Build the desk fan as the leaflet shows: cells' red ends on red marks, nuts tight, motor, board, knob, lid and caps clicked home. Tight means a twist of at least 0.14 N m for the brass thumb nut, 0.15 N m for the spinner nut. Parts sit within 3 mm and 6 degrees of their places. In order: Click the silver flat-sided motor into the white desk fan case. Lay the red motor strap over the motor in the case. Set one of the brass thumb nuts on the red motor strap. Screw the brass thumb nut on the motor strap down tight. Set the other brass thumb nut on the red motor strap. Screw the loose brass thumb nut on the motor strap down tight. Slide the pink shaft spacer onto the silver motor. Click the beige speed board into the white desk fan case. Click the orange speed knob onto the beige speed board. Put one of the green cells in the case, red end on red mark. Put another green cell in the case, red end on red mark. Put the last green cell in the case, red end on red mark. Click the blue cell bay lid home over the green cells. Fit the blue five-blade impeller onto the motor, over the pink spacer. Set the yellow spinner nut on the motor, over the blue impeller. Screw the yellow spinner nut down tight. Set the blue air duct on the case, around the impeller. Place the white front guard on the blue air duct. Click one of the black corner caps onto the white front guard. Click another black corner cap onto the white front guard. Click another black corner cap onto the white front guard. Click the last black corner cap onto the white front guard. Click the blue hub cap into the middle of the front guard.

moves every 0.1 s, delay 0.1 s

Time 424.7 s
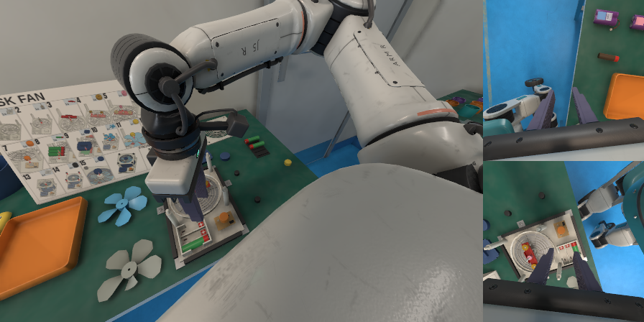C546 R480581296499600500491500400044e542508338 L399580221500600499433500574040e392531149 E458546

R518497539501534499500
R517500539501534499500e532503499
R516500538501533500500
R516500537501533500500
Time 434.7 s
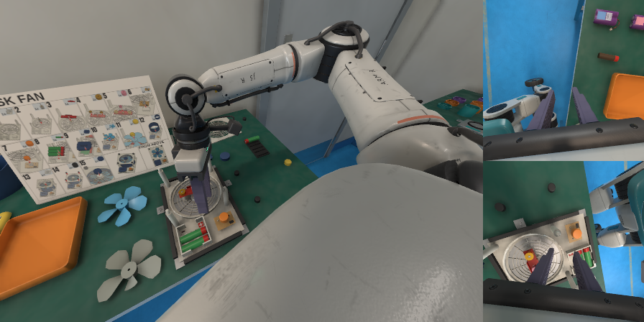C546 R478596306499598478496478403044e550521342 L399580221500600499433501574040e392531149 E458546

R513500534503532498500
R512500533503533498500
R512500533503533498500
R512500532503533498500
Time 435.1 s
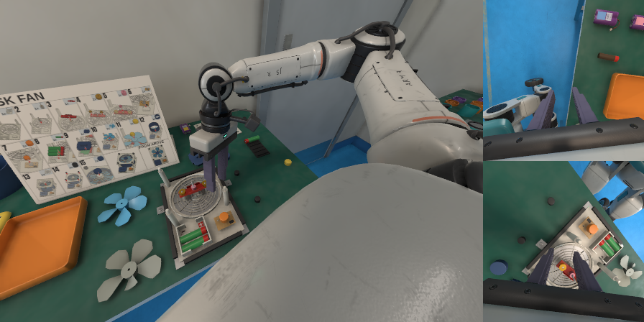C546 R484596321491598484449482416044e564521341 L399580221500600499433500574040e392531149 E458546

R512500532503533498500e517497495
R513500531502532498500
R513500531501532497500
R513501531501533497500
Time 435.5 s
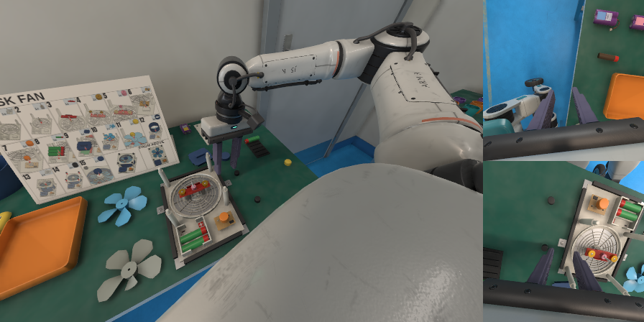C546 R490596335488599493414486450044e572521339 L399580221500600499433500574040e392531149 E458546

R513500531501533497500
R514500531501533497500
R514500531501533497500
R515500532500533497500
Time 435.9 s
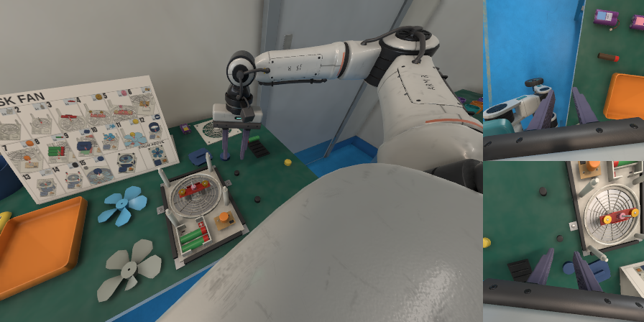C546 R496596349490600499400490498044e576523338 L399580221500600499433500574040e392531149 E458546

R515500533500532497500e498496500
R515501533499532497500
R515500534499533497500
R517501536499533497500
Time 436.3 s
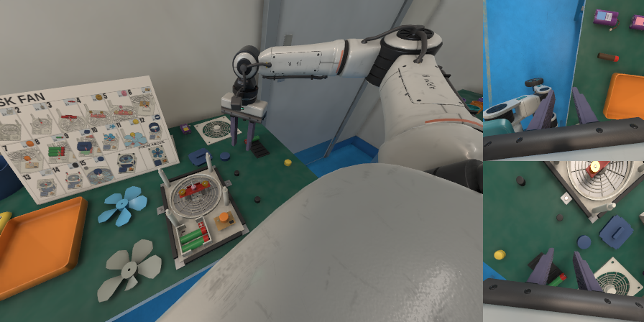C546 R502596363495600502412495546044e576522338 L399581221500600499433500574040e392531149 E458546

R518502539499532497500
R518504540498530498500
R514508532499522499500
R510511522500513499500
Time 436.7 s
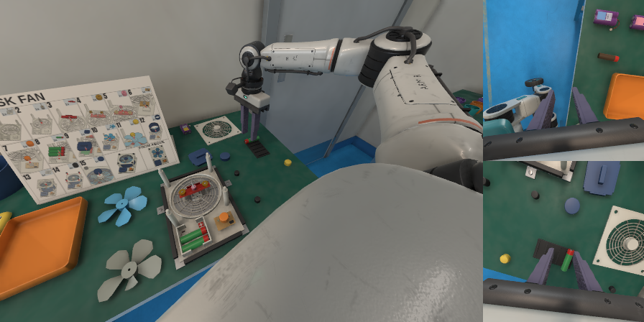C546 R510597380499600499444500583044e573523339 L399581221500600499433500574040e392531149 E458546

R505507511501506499500
hold
R500500500
hold
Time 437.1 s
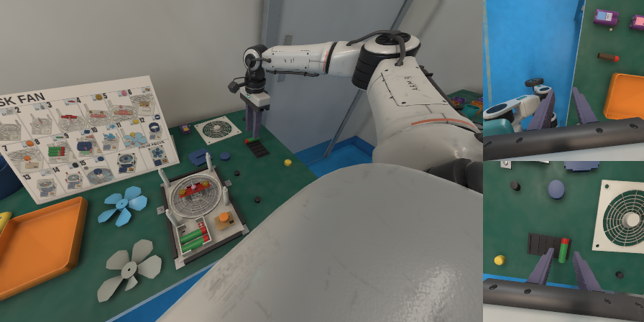C546 R513600386500600499455501589044e571524340 L399581221500600499433500574040e392531149 E458546

R500502500500500500488
R500510500
R500518500500501500500
R501520500
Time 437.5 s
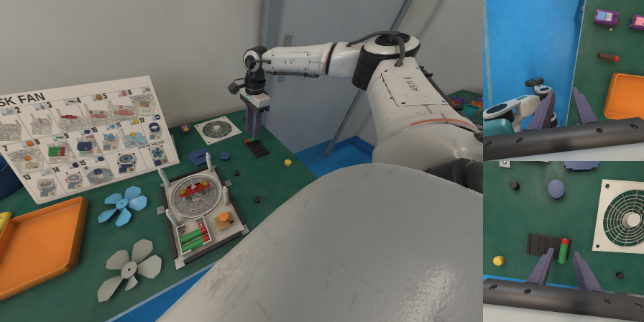C546 R513602386500600500455501589044e571525340 L399581221500600499433500574040e392531149 E458546

R500516500
R500509500
hold
hold
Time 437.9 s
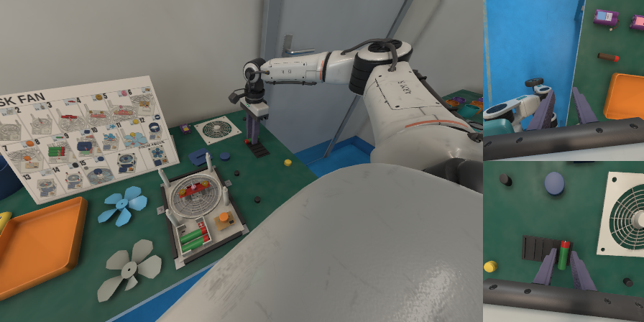C546 R513609386500600500456501590032e571527340 L399581221500600499433500574040e392531149 E458546

R500500500500500501468
hold
R500500500500500500500
hold
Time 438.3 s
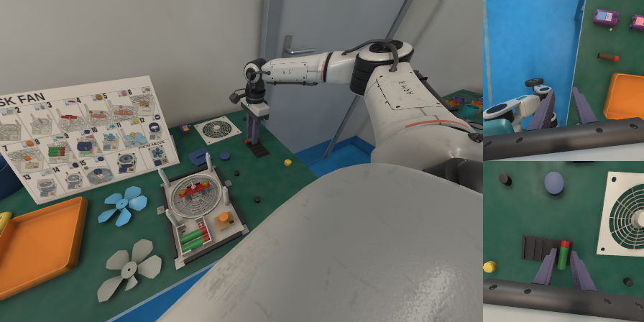C546 R513609386500600500456500590032e571527340 L399581221500600499433500574040e392531149 E458546

hold
hold
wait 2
R499485499500496500500e502493498
R498470496501491501500e504486497
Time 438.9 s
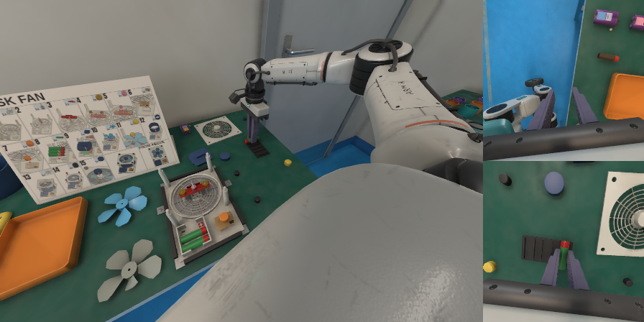C546 R513609386500600500456500590017e571527340 L399581221500600499433500574040e392531149 E458546

R494461488502481501500e509487495
R488461479503472502500e512490494
R484469471503468503500
R482479466502468503500
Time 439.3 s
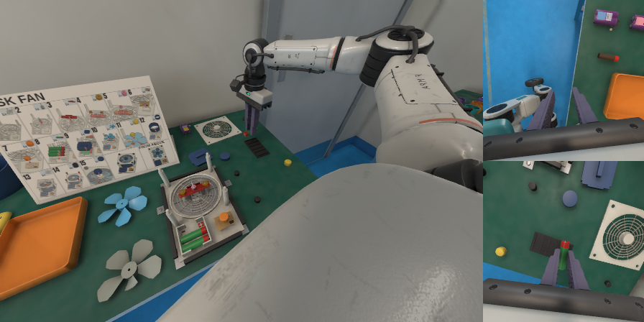C546 R510594381497600503433496574017e575522338 L399581221500600499433501574040e392531149 E458546

R481488464502468504500
R480494464501467504500
R481497464500467504500
R481499465500467505500
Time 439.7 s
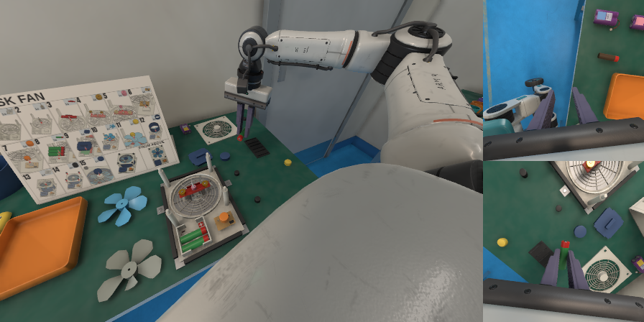C546 R502587365490599504406490533017e578521337 L399580221500600499433501574040e392531149 E458546

R482500466500467505500e502499499
R483500466499467505500
R483499466498467505500
R483500466498467504500
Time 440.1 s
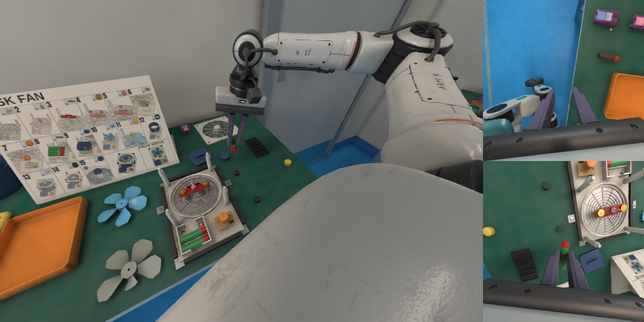C546 R494587350483599497403483483017e579521337 L399580221500600499433501574040e392531149 E458546

R484500466498467504500
R484499466497467504500
R485499466496467504500e483497505
R485500466496467503500e479497506
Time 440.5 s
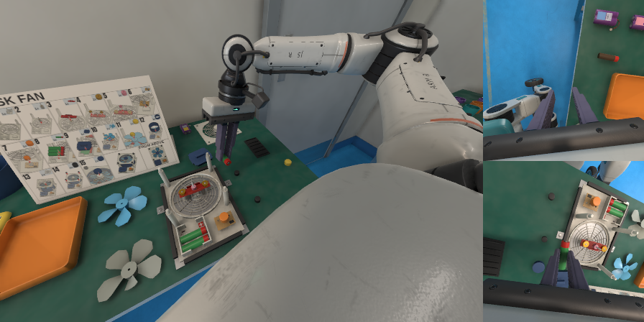C546 R487587335482597485424477439017e574522339 L399580221500600499433500574040e392531149 E458546

R485500465496467503500e475498506
R485500464495467503500e471499506
R485500463495467502500e466499505
R485500463495468501500
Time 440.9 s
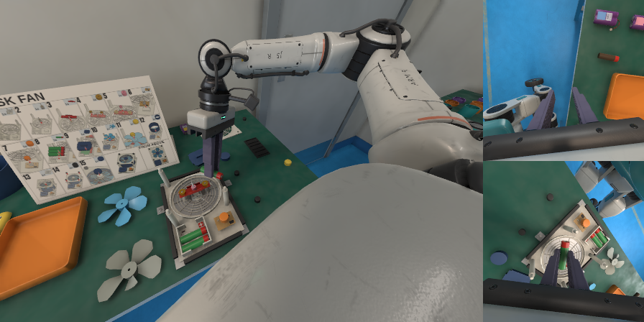C546 R480587319489595471465469412017e562521341 L399581221500600499433500574040e392531149 E458546

R485503461495468501500
R484507460495467501500
R484515461496468500500
R485523465496471499500
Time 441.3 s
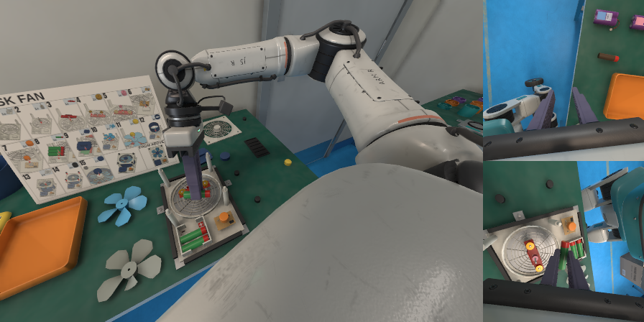C546 R473588302505593463511462408017e543521342 L399580221500600499433500574040e392531149 E458546

R491527477497479499500
R497526490498489500500
R499516498499496501500
R500506500
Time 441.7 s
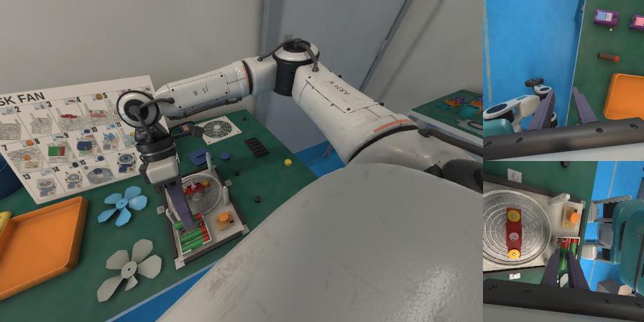C546 R469599292519591462539458418017e527528340 L399580221500600499433500574040e392531149 E458546

Re501496500
hold
hold
hold
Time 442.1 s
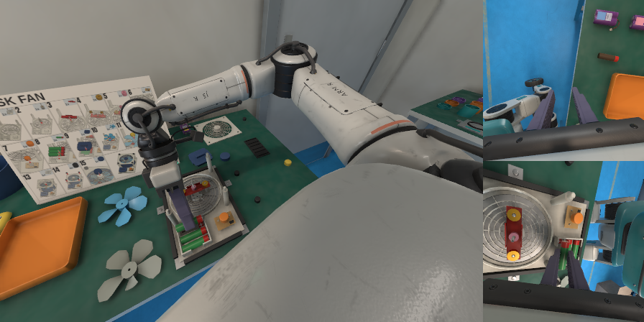C546 R469601292519591462540458419017e527528340 L399581221500600499433500574040e392531149 E458546

R499500500
R499502500
R500504500
R500504500
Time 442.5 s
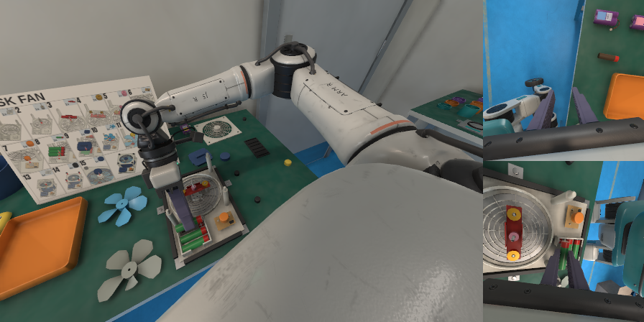C546 R469601292519591462540458419017e527528340 L399581221500600499433500574040e392531149 E458546

R500504500
R500505500
R500505500
R500505501
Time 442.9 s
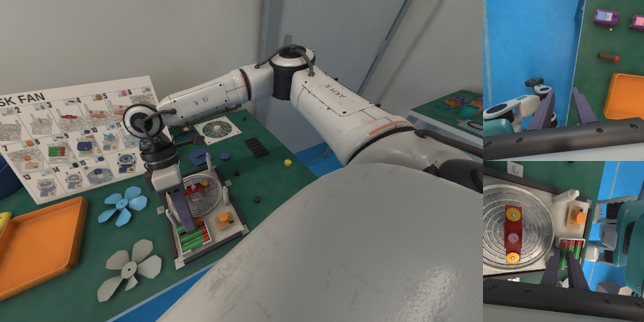C546 R469603292519591462540458419017e527529340 L399581221500600499433500574040e392531149 E458546

R500504501
R500504500
R500505500
R500504500
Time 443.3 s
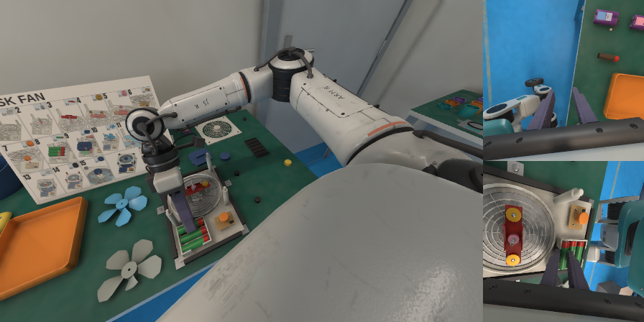C546 R469605292519591462540458419017e526530340 L399581221500600499433500574040e392531149 E458546

R500502500
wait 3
R500500500500500500510
R500500500500500500507
hold
hold
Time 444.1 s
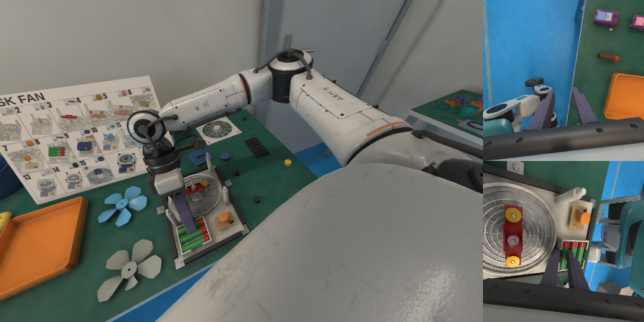C546 R469606292519591462540458419017e526531340 L399581221500600499433500574040e392531149 E458546

hold
hold
R500493501
R500480502501500500500
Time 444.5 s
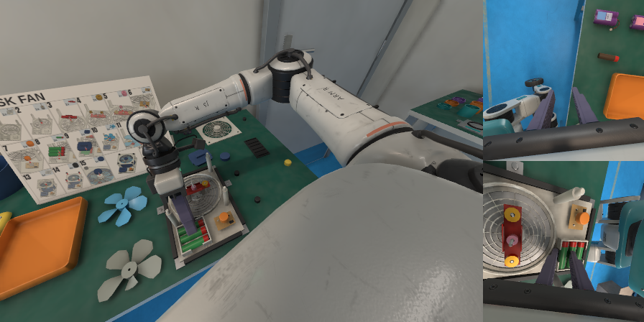C546 R469606292519591462540458419027e526531340 L399581221500600499433500574040e392531149 E458546

R499466508502499501511
R498457518504498502500
R497460532506497503500
R495470547508496504500
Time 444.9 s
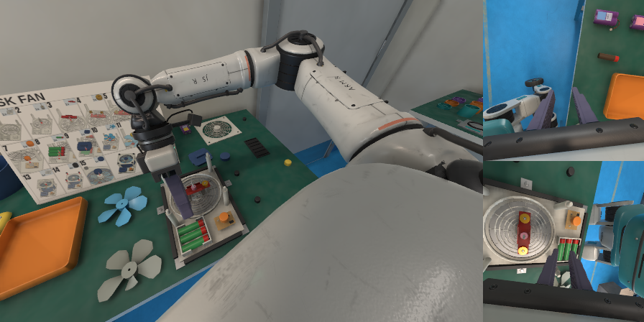C546 R468591298517593467543463418030e528524340 L399581221500600499433500574040e392531149 E458546

R495482556509495504500e508487499
R494491560509495505500e508492500
R494498562509495505500e507498501
R494501562509496505500e505500501
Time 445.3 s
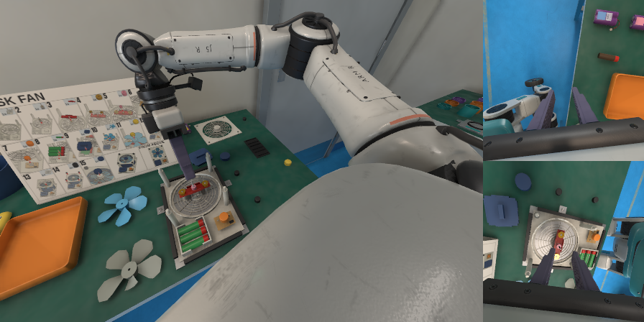C546 R466583322512597480551477417038e532518340 L399581221500600499433500574040e392531149 E458546

R493504561510496505500e503502501
R493508561510495506500e502503501
R494517556509496505500
R494527549507497505500
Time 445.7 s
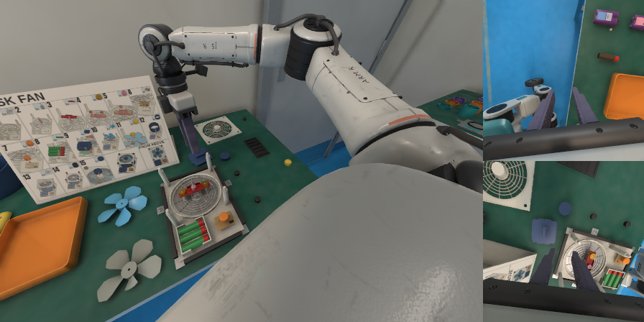C546 R463586349505600493557492419038e534519340 L399580221500600499433500574040e392531149 E458546

R495532535506497504500
R498533518504498503500
R499524506
R499511502
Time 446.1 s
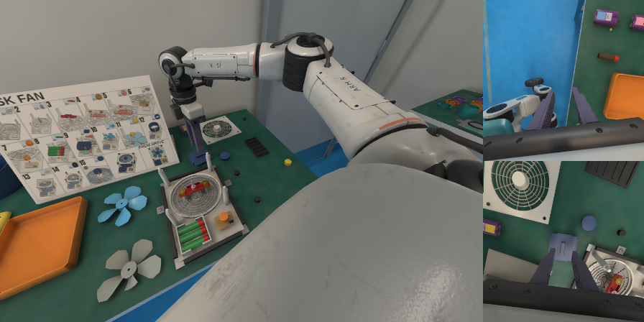C546 R462598361500600499560499420038e534525341 L399580221500600499433500574040e392531149 E458546

hold
R499500499501500500500
hold
R500500500
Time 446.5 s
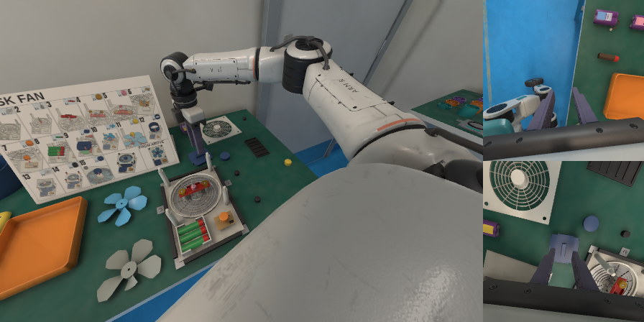C546 R461600361500600501560500420038e534526342 L399580221500600499433500574040e392531149 E458546

R500506500500500500488
R500515500
R500520500
R500519500
